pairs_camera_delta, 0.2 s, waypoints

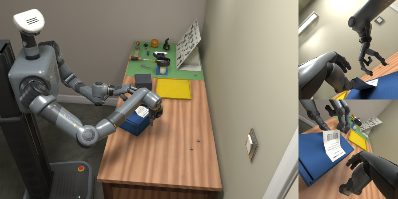R 25 111 1500, -5 84 55, 29 -51 81, 60, tips 17 8 123, 27 85 125, 6 85 125, -13 40 67. L -75 -1 1539, 75 55 36, -66 57 49, 33, tips 17 -22 123, 26 -72 125, 6 -72 125, -13 -40 67. Base. Camera 1893, 3 -80 -61

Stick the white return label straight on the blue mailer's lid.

R: position x=-29 y=-12 z=-7 rotation rx=+0.4 ry=-0.3 rz=-0.1 grip=+1 thumb thumb_x=+0 thumb_y=+0 thumb_z=+0 index index_x=+0 index_y=+0 index_z=+0 middle middle_x=+0 middle_y=+0 middle_z=+0 ring ring_x=+0 ring_y=-1 ring_z=+1 | L: position x=+0 y=+0 z=+0 grip=+1 thumb thumb_x=+0 thumb_y=+1 thumb_z=+1 index index_x=+0 index_y=+0 index_z=+0 middle middle_x=+0 middle_y=+0 middle_z=+0 ring ring_x=+0 ring_y=+0 ring_z=+0 | base forward=+0 left=+0 turn_left=+0.0
